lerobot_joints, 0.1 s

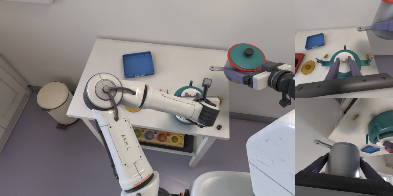R joints 129 33 -126 115 -126 35 -99, 586 -50 232, 73 38 -57, -46 89 1, 114. L joints 123 31 -120 130 -119 72 110, 486 125 148, 66 4 -75, 7 -100 0, 34. Torso joints 354. Base. Camera 49 233 890, 48 9 -87, 10 -99 -5
{"right_j1.pos": 129.1, "right_j2.pos": 32.8, "right_j3.pos": -126.5, "right_j4.pos": 114.6, "right_j5.pos": -125.8, "right_j6.pos": 35.4, "right_j7.pos": -98.7, "right_grip.pos": 89, "left_j1.pos": 122.5, "left_j2.pos": 30.8, "left_j3.pos": -120.2, "left_j4.pos": 130.2, "left_j5.pos": -119.3, "left_j6.pos": 72.3, "left_j7.pos": 109.9, "left_grip.pos": 27, "t1.pos": 354.5, "forward.pos": 0.0, "left.pos": 0.0, "turn_left.pos": 0.0}

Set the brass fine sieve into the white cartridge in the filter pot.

{"right_j1.pos": 129.2, "right_j2.pos": 33.0, "right_j3.pos": -126.4, "right_j4.pos": 114.9, "right_j5.pos": -126.0, "right_j6.pos": 35.5, "right_j7.pos": -98.5, "right_grip.pos": 82, "left_j1.pos": 123.0, "left_j2.pos": 31.0, "left_j3.pos": -119.8, "left_j4.pos": 130.2, "left_j5.pos": -118.6, "left_j6.pos": 72.4, "left_j7.pos": 109.4, "left_grip.pos": 27, "t1.pos": 354.7, "forward.pos": -0.1, "left.pos": 0.1, "turn_left.pos": 0.0}
